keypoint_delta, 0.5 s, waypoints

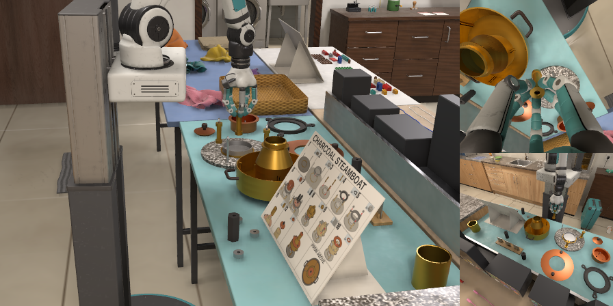R 43 614 1782, 0 100 0, -12 0 99, 20, tips 0 -17 147, 17 -6 147, 11 16 146, -10 14 147, -15 -5 146. Base. Camera 847, 1 39 92, 100 -2 0

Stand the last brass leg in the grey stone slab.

R467526582500501518500500488t500513493i480506488m492483490r509485490l515506491 B500500500
